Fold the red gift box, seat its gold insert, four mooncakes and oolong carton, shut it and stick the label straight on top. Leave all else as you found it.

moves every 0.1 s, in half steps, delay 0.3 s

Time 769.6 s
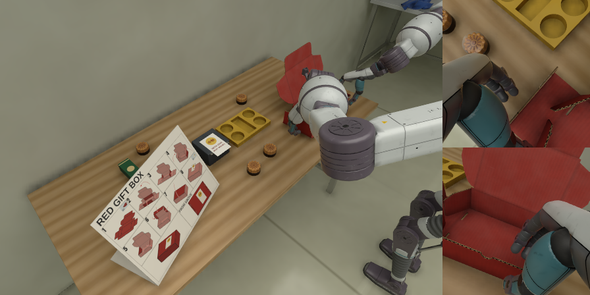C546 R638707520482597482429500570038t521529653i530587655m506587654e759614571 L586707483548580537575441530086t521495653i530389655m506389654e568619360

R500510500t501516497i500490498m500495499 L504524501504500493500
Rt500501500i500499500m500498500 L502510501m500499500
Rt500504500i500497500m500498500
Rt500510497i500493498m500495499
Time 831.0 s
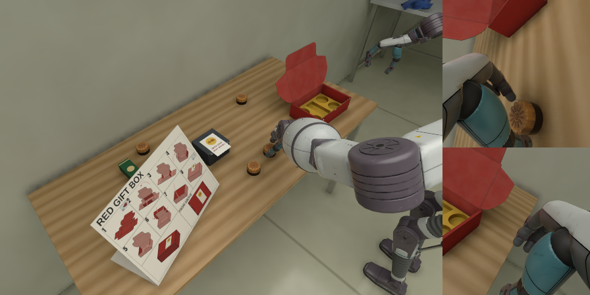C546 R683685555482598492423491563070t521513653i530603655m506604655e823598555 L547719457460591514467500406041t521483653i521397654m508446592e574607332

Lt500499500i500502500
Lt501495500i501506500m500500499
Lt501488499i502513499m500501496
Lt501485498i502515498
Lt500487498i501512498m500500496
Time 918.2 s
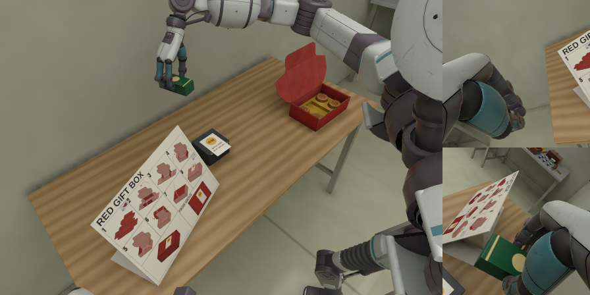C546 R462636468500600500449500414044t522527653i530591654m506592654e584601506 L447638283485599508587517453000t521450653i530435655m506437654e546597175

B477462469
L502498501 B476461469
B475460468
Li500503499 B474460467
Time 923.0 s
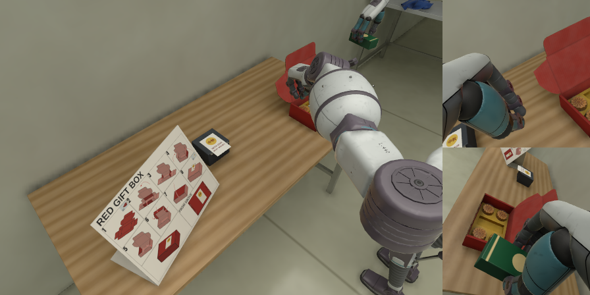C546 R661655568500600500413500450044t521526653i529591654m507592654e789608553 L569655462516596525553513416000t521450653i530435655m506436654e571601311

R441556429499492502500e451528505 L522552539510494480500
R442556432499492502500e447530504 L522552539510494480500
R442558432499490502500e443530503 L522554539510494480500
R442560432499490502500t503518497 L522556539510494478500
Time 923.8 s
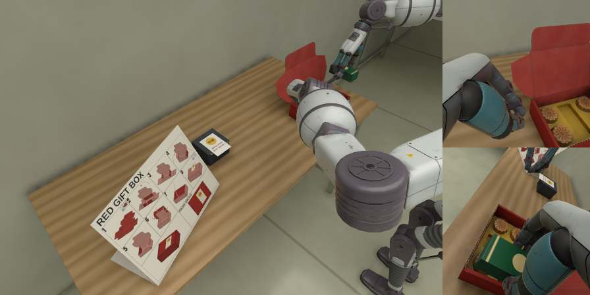C546 R636680539500600500421500439044t521526653i529590654m507592654e767620556 L579677480541583538562505422000t521450653i530435655m506436654e565611326

R487512486 L506512508503498497500
hold
hold
L500500500
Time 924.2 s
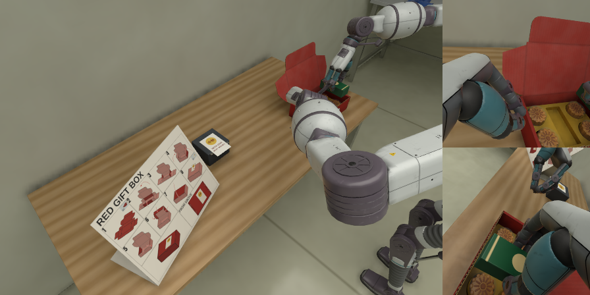C546 R625690527501600500424501435044t522526653i529591654m507591654e755626555 L584687487551574543565500424000t521450653i530435655m506436654e564618333

hold
L496502501
R496500499 L496502501
hold
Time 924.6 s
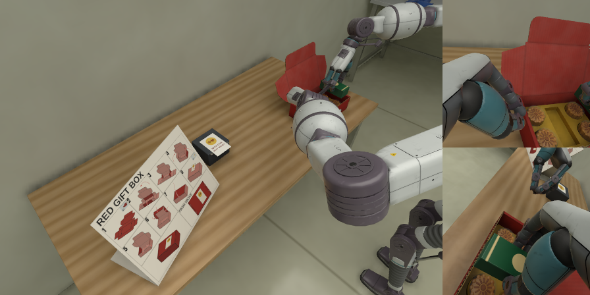C546 R626690527500600500424500435044t522526653i529591654m507591654e755626555 L584687487551574544565500424000t521450653i530435655m506436654e564618332

hold
L498500499
hold
R490506497501500496500 L504504509
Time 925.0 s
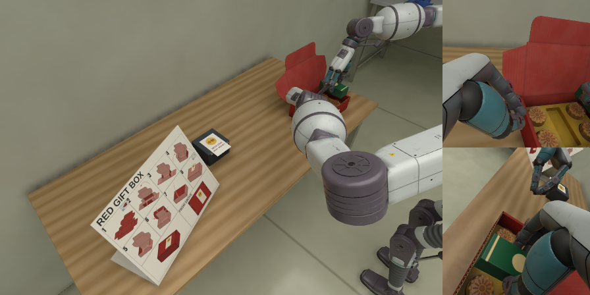C546 R625690527500600500424500435044t522526653i529591654m507591654e754626555 L583687487551574544565500424000t521450653i530435655m506436654e564618333

R458526488500498485500 L518518540e492520543
R431546479500498477500 L530534571e488540571
R431562480500500477500 L536544587e490554587
R453566489500500484500 L530540577
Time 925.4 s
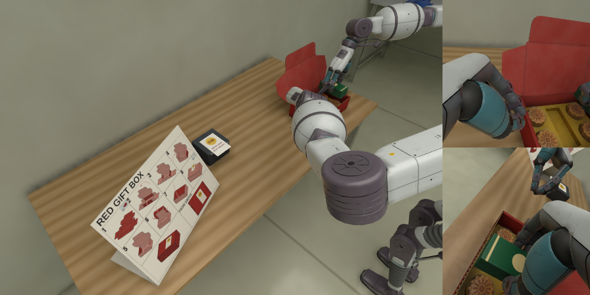C546 R624691527502600501424502435044t522526653i529591654m507591654e753626555 L584687489551574544565500424000t521450653i530435655m506436654e564619333

R482552497 L522518546
R499538498
R505530497
R501524496
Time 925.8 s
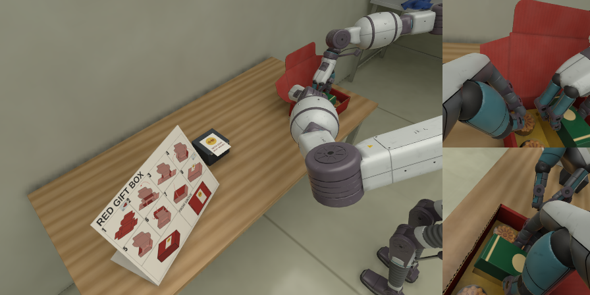C546 R612704524516599500426512434044t522526653i529591654m507591654e733630552 L590696505551574543565499424000t521450653i530435655m506436654e562628349

R498520501
R495518503e494500498
R493510502
R491502502
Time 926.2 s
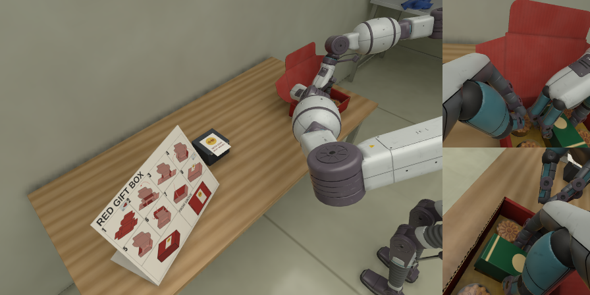C546 R613709523516599500426512434044t522526653i529591654m507591654e732633550 L591695504550574544565500424000t521450653i530435655m506436654e562629350

R490502499
R490502499
R493502502501500504500
R497504503502500507500
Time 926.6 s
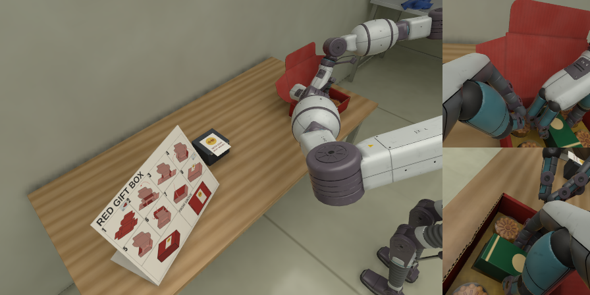C546 R611711524516599500425512434044t522526653i529591654m507591654e730634550 L591695505551574544565500424000t521450653i530435655m506436654e562629350

R502506501501502511500
R504504499501502513500
R508506500498500514500
R508508500498500514500
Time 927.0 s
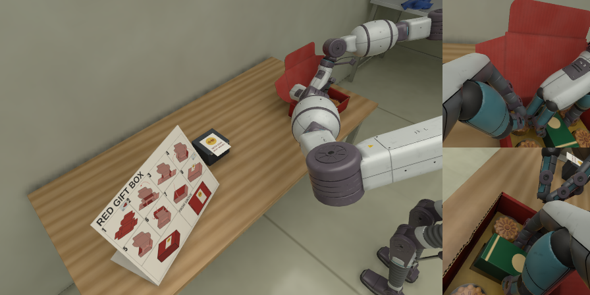C546 R610712524512599501425509435044t522526653i529590654m507591654e731635549 L591695505551574544565500424000t521450653i530435655m506436654e562629350

R507510498499500512500
R504510499502500509500
R502510501500500506500
R502514499
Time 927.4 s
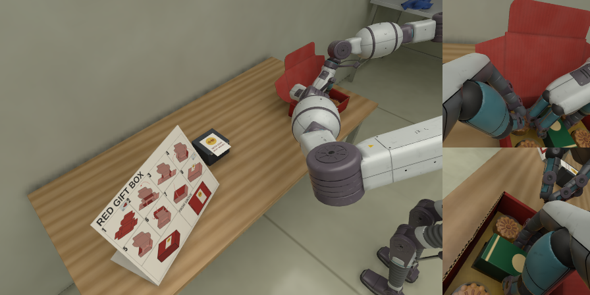C546 R611714524503600500424502435044t522526653i529590654m507591654e736637550 L591695505551574544565500424000t521450653i530435655m506436654e562629350

R502514499
R502518499
hold
hold
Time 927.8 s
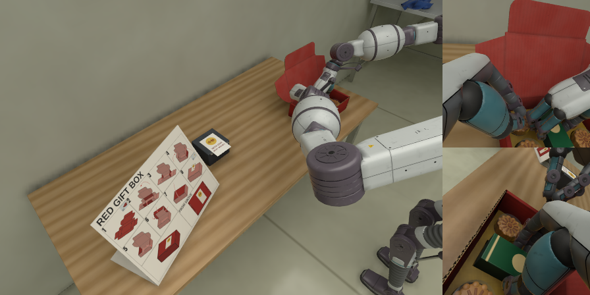C546 R611715524499600500424499435044t522526653i529590654m507591654e740640549 L591695505550574544565500424000t521450653i530435655m506436654e562629350

hold
Ri500488498m499497500
hold
Rt501518496m499495499
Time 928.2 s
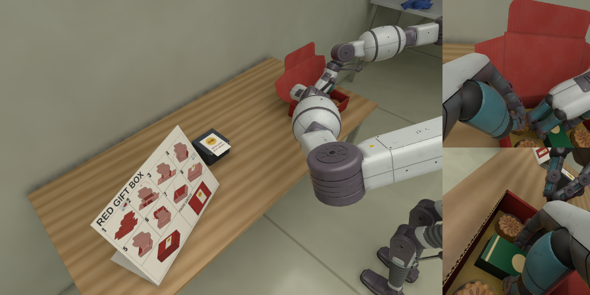C546 R612716524497600499424497435044t522526653i529590654m507591653e741641549 L591695505551574544565500424000t521450653i530435655m506436654e562629350

L499498502
L499498502
R498508501
hold
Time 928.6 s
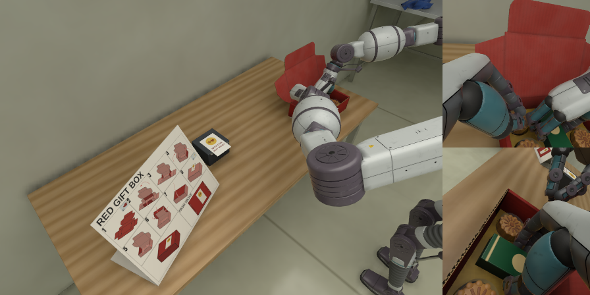C546 R612716524498600500424499435044t522526653i529590654m506591654e740641549 L591695505550574544565500424000t521450653i530435655m506436654e562629350

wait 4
L498514501
L496528501
L496536501
L496536501
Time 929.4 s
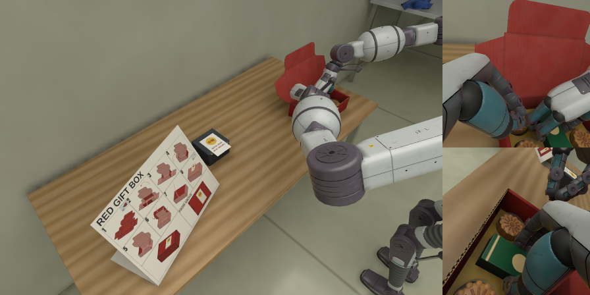C546 R612717524499600500424499435044t522526653i529590654m506591654e740640549 L591695505550574544565500424000t521450653i530435655m506436654e562629350

L496534501
L496534501
L496522501
Lm500499501
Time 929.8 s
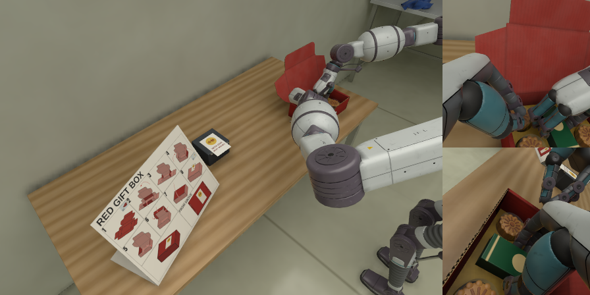C546 R612717524499600500424499435044t522526653i529590654m506591654e740640549 L591701505551574544565500424000t521450653i530435655m506436654e563632351

L499516498
hold
hold
R496506499
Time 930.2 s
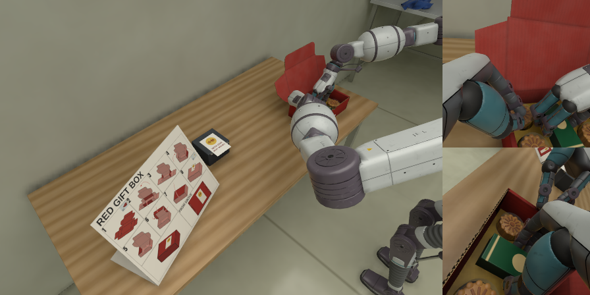C546 R612717524499600500424499435044t522526653i529591654m506591654e740640549 L590703505550574544565501424000t521450653i530435655m506439652e563634352

R492504498
R491504495
R491502495
hold
R493502496
hold
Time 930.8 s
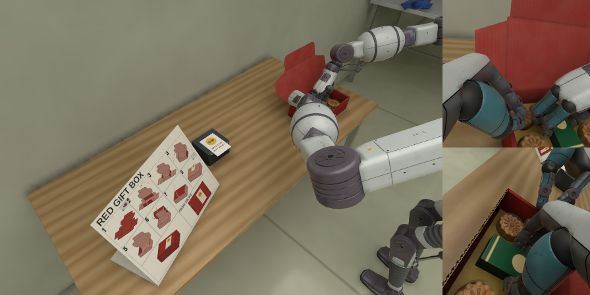C546 R611717523499600500424499435044t522525653i529590654m506590654e739640549 L590704505550574544565501424000t521450653i530435655m506439652e563634352

hold
R498502499
R499502502
R503502505
R505502505
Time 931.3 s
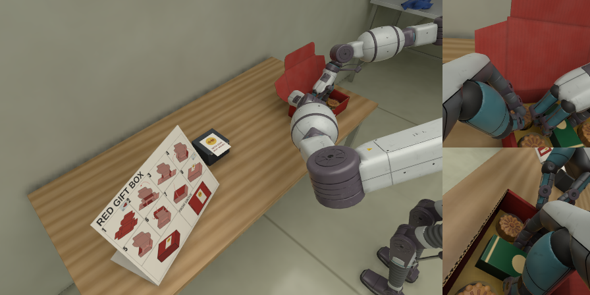C546 R611716523499600500424499435044t521525653i529589654m506589654e739641549 L590704505550574544565501424000t521450653i530435655m506439652e563634352

R503502505
hold
hold
R501502502
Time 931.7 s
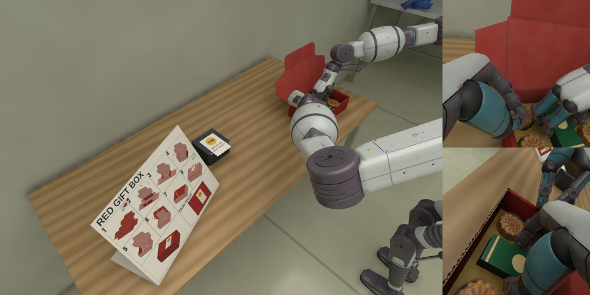C546 R612717524499600500424499435044t521526653i529590654m506591654e740641549 L590704505550574544565501424000t521450653i530435655m506439652e563634352

R503502505
hold
hold
hold
hold
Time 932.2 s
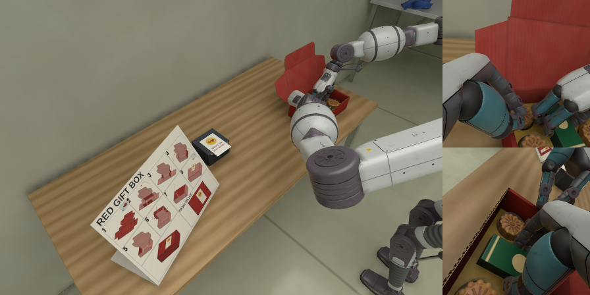C546 R612717524499600500424499435044t521526653i529590654m506591654e740640549 L590704505550574544565501424000t521450653i530435655m506439652e563634352

hold
Rt501509499i500494499m500497500
R499504502t500499500i500499500m500499500
Ri500501500m500501500
hold
Rt500499500i500501500m500501500
hold
Rt500496500i500503500m500503500
Rt500496500m500504500
Rt500496500i500503500
Rt500499500m500504500
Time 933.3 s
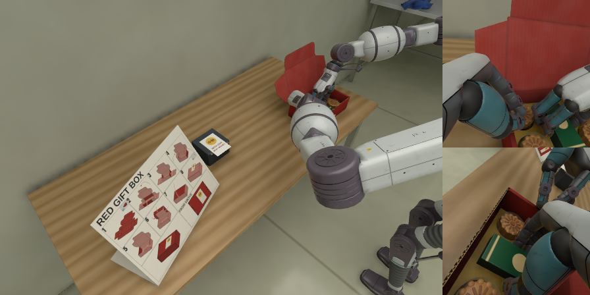C546 R612717524499600500424499435050t521524653i529593655m506593654e740641549 L590704505550574544565501424000t521450653i530435655m506439652e563634352

R498500499t500498500i500504500m499505500
R498492499m499506500e496488505
R496476499
R496456501i500499500m500504500
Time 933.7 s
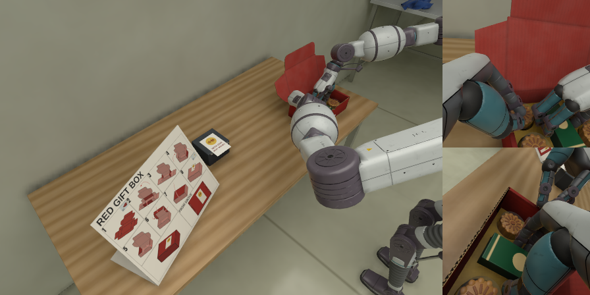C546 R613717525499600500424499435055t521520653i529595654m506596654e740641549 L590704505550574544565501424000t521450653i530435655m506439652e563634352

R498438501m500498500 L495502488
R499420504m501497500e506460514 L490478476
R505414505499504498500e512454516 L480460469498500499500
R516418511495510496500m500498500e523458515 L473450472499502498500
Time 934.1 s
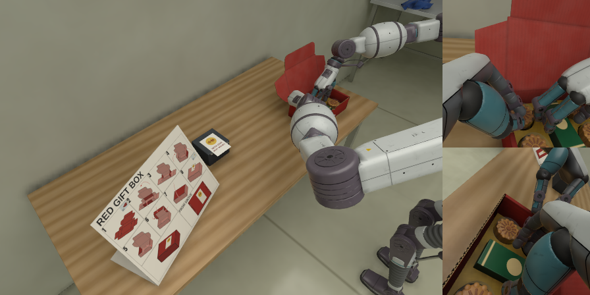C546 R612710524499600500424500435060t521519653i529598654m505601654e741638550 L590704505550574544565501424000t521450653i530435655m506439652e563634352

R532440519489518495500m500501500e540472511 L468460472497502495500m500499500
R547460532483524493500t501504500i500498500m500499500e557482510 L465468476495502495500t501500500i500499500m500496501
R558478539481530493500t500501500i500499500e567488506 L460474478493502494500t500503500i500497500m500494501e491446487
R561486542479532492500t500503500i500498500 L456482479494502492500t500506500i500494500m500492501e492448492
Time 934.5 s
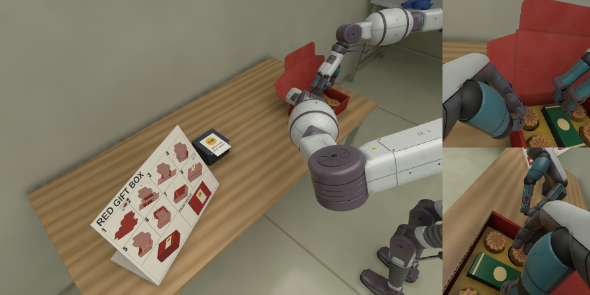C546 R614693526501600498421499439059t521519653i529597654m506598654e743629553 L586696499551574543565499424000t521450653i530435655m506437654e562627346

R561486542480534490500t500507500i500495500m500497500 L452482480494502492500t500503500i500497500m500497500e496458493
R561488542480534490500t500499500i500499500m500498500 L452486478494502492500t500505500i500495500m500496500e498472491
R558484543479532492500t500502500i500498500 L454484481494504492500t500502500
R558488545479532492500t500497500i500502500 L452488478494504492500t500504500i500495500m500495500
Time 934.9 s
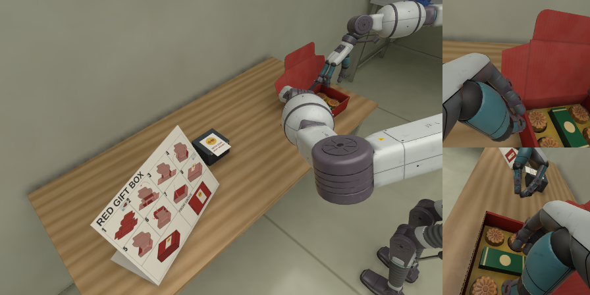C546 R626688533504599485410497457055t521521653i529596655m506597654e757626555 L578691495555573540564494424003t521454653i530431655m506430655e561617343

R552486552480534490500i500501500m500499500 L451482482494502492500i500498500m500498500
R546490559482534491500 L452484480494502492500t500504500i500496500m500496500
R540490565482532491500t500501500i500499500m500501500e540486497 L455486483494502492500
R537492569482532491500t500501500m500499500e534486497 L456486486494502492500t500504500i500496500m500496500
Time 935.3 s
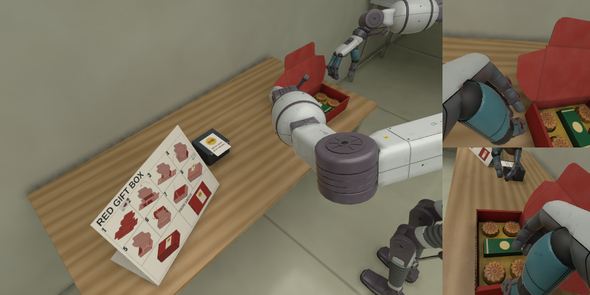C546 R640684543504595468401499483053t521522653i529594655m506595654e774623554 L567687490560571536562486423012t521458653i530426654m506426654e561613340

R532490569479534492500m500500501e530488496 L460486495494502492500
R534490570479534492500t500504500i500497500m500498500 L461488506494504492500t500503500i500497500m500497500
R534490570482534491500t500501500i500499500m500499500 L470492519494504492500t500503500i500497500m500497500
R536492570482532491500t500502500i500499500 L473494530493502494500t500503500m500497500
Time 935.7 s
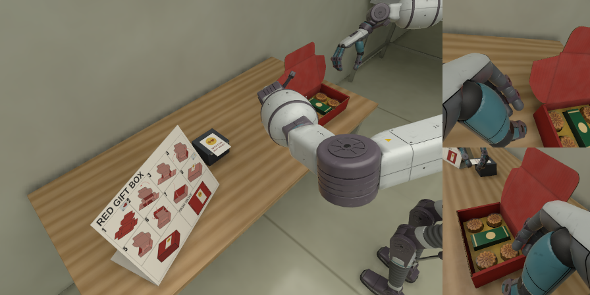C546 R647682556501589455400504507052t521522653i529594655m506595654e782621553 L558683487565569532560480422020t521462653i530422654m506422654e561613340

R531490567481532493500t500499500m500498500 L478496540493502494500t501503500i500497500m500497500e489500553
R524492563482534491500 L481496546494502492500t501503500
R505494555482534491500t500501500m499500500 L483496551494502492500t500503500i500497500m500497500
R481496546482534491500t500501500m500499500e479494507 L483498553493502494500t500503500i499497500
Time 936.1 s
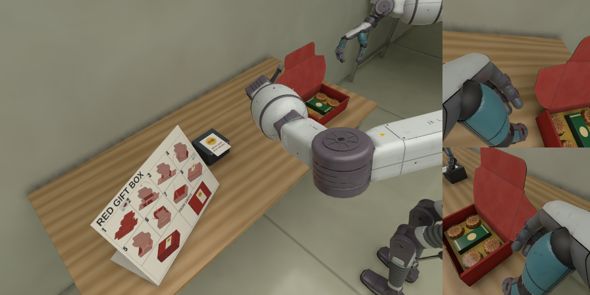C546 R653679568495583444404511526048t521524653i529592655m506594654e786620552 L553682491569567528557474422026t521465653i530419654m506418654e560614346

R457498536481532493500i500499500e464492511 L481498553493502494500t500503500i499497500m500497500
R442498529482532491500t500505500i500496500m500498500 L481496553496502493500
R435502525482534491500t499500500i501500500m500501500 L483498551496502493500t500503500i500497500m500497500
R433500525484534491500t500505500i500497500m500498500 L483496551493500494500
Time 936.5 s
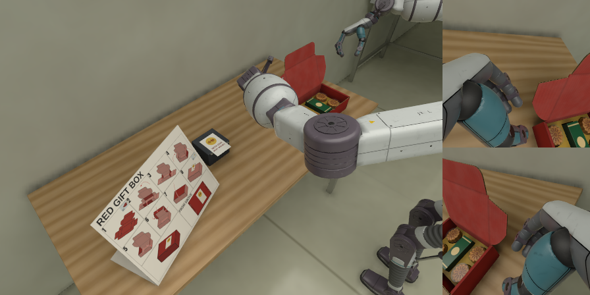C546 R651677579484574435415523547047t521524653i529592654m506592654e784618553 L549680503573564523554467422034t521469653i530415654m506415654e558616362

R433500525483534493500t500499500i500501500m500499500 L483496551493500494500t500503500i500497500m500497500
R431500524483534493500 L485494552495502495500t500503500e504500574
R447502518487528494500i500501500 L489498540495502495500i500498500m500498500e506498560
R471500508495514496500 L494498521
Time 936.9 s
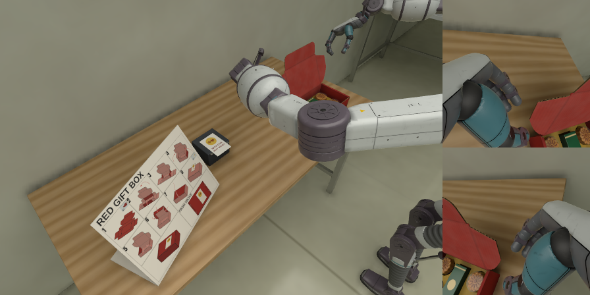C546 R637677584472566430430536562042t521528653i530589655m506590654e773619555 L545679513577561520551461423040t521472653i529412654m506412654e558617377

hold
hold
R502498499 L501498498
hold
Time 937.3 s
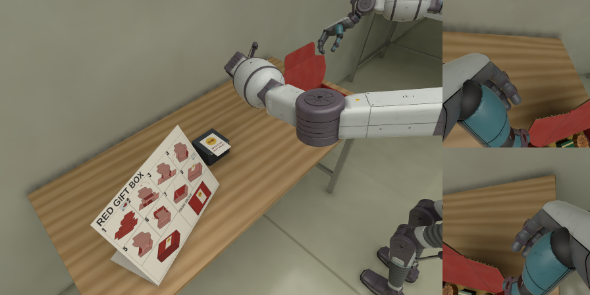C546 R629677587466562430439542567044t521526653i530590655m506590654e767618556 L544679519579559518549458424044t521474653i530410654m506410655e559617385

hold
R501504502
hold
hold
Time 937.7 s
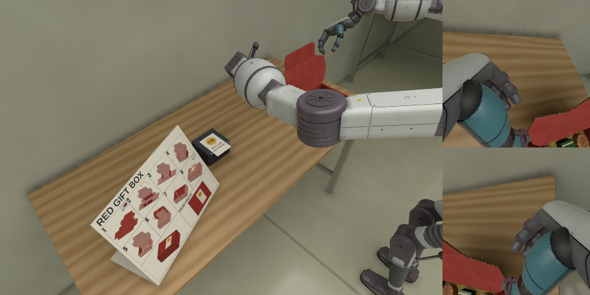C546 R629677587466563430439542567044t521526653i530590655m506590654e767618556 L544679518579559518549458424044t521474653i530410654m506410655e559617384

hold
hold
R488510484498500499500t500501500i500499500m500499500 L520508510t500499500i500501500m500501500
R476518466t500504500i500497500e489502501 L540516520501502498500t501496500i500502500
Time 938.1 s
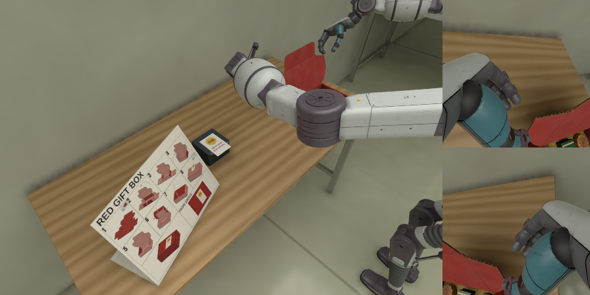C546 R630677587466563430439542567044t521526653i530590655m506590654e767618556 L544679518579559518549458424044t521474653i530410654m506410655e559617384

R469524454t500501500i500499500e485504502 L552520523501504498500t500499500i500501500
R469520456t500502500i500499500e487504501 L548518522t500498500i500501500m500501500
R473518461t501509498i500494499m500496499e485506500 L542514520500502500500t501492499i500506499m500504499
R480516469500498500500t500502500i500497500m500497500 L535514516t500498500i500503500m500503500
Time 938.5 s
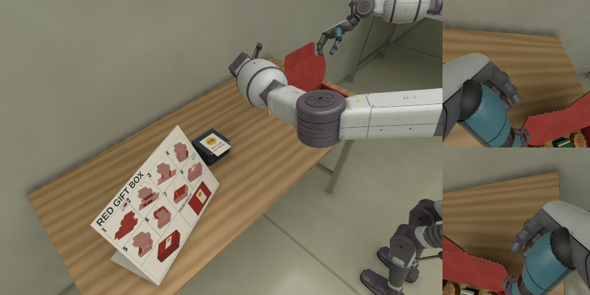C546 R627680583466562429439543567041t521528653i530589655m506589654e766619556 L549681521579558517548458423041t521472653i529411654m506411654e559618385

R487510480t500501500i500497500m500496500 L524508511502502499500i500501500m500501500
R493506490t500501500i500499500m500500501 L515506506t500495499i500503499m500502499
R497500497t501510498i500493498m500497499 L505502504500500500500t500501500i501500500m500501500
Rt500500501i500499500m500499500 Lt500499500i500501500
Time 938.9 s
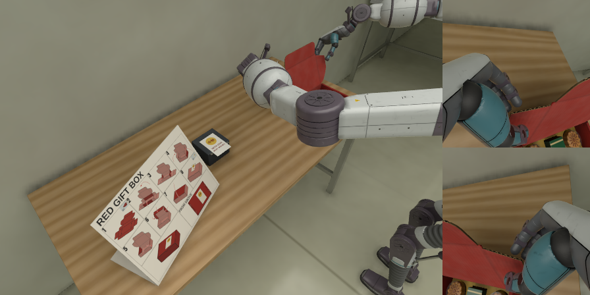C546 R622683575467562429439543566033t522532652i530585654m506586654e763620556 L558684524580558516547458423033t522468653i529415654m506414654e560620387

Rt500503500i500498500m500498500 L500500500t500492498i500505499m500503499
Rt499496501i500503501m500500501 Lt500502501i500499501m500500501
Rt499499501i500500501m500497501 Lt500500501i500501501m500503501
Rt500504500i500498500m500498500 Lt500501501i500499501m500500501
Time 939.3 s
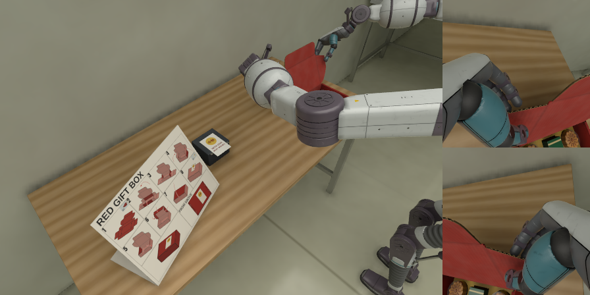C546 R621683575467562429438543566027t522536653i530581654m506584654e763620556 L559684525580558516547458422031t522467652i530416654m506415654e560620388

Rt499500500i501500500 Lt501489497i500507498m500504498
Rt500502500i500498500m500498500 Lt500499500i500503500m500503500
Rt501508498i500495499m500496499 Lt500501500i500501500m500501500
Rt500501500i500498500m500497500 Lt500497500i500503500m500502500
Rt500503499i500498499 Lt499501501i500501500m500502500
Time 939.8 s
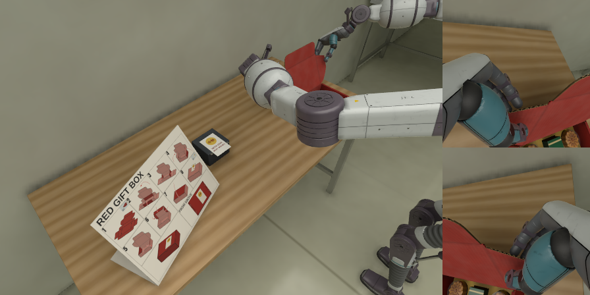C546 R621683575467562429438543566024t522537653i530581654m506582654e763620556 L559684525580558516547458422024t522463652i530419654m506417654e560620388

Rt500509498i500494499m500497499 Lt500496499i500503499m500502499
Rt500499500i500501500m500499500 Lt499503501i500499501m500500501
Rt500502500i500499500m500498500 Lt500498500i500501500m500501500
Rt499494502i500503501m500500501 Lt501492498i500505499m500503499
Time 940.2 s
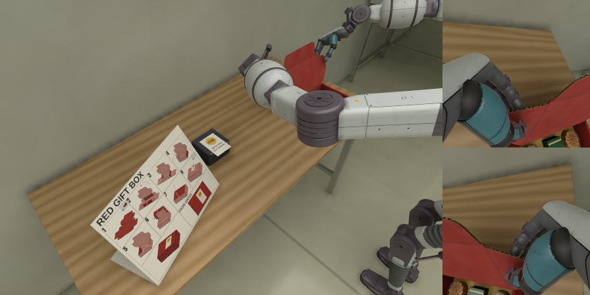C546 R621683575467562429439543566018t522540652i530578654m506579654e763620556 L559684525580558516547458422018t522460652i530422654m506420654e560620388

Rt500497501i500502501 Lt500500501i500501500m500502500
Rt501507498i500496499m500497499 Lt500498500i500501500m500501500
Rt500500501i500500501m500499500 Lt500492497i500506498m500503499
Rt500499500i500501500 Lt500502500i500498500m500499500
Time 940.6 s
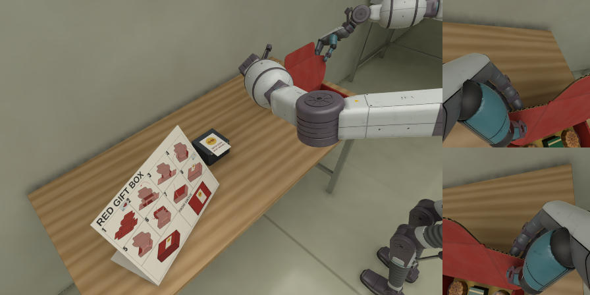C546 R621683575467562429439543566014t522542652i530577654m506577654e763620556 L559684525580558516547458422015t522458652i530424654m506422654e560620388

Rt500504499i500497499m500498499 Lt500498500i500501500m500501500
Rt500500501i500499500m500499500 Lt501493498i500504499m500502499
Rt500499500i500501500 Lt502482494i500511496m500506498
Rt500506498i500496499m500497499 Lt499506502i500496502m500499501
